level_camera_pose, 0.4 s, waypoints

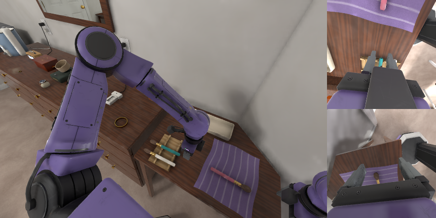R 388 544 75, 0 100 0, -55 0 -83, 94. L 111 555 281, 0 100 1, -52 1 -86, 33. Base. Camera 630, 0 71 71, 100 0 0
R597636269500600500445500417094 L528639320500600501448501414033 B500500500

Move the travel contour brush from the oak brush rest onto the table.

L507638330500600501451500413036
